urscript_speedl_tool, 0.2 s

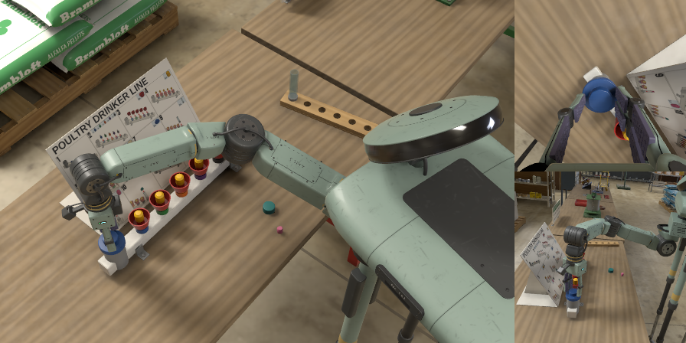R -358 1394 873, 0 100 0, -25 0 97, 49. Base. Camera 1528, 0 79 61, 100 0 0

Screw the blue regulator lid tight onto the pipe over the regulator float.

speedl(in_tool([-0.001, 0.001, -0.001, 0.01, 0.00, -2.02]), a=5)
rq_move(150)
set_base([0.000, 0.000, 0.00])
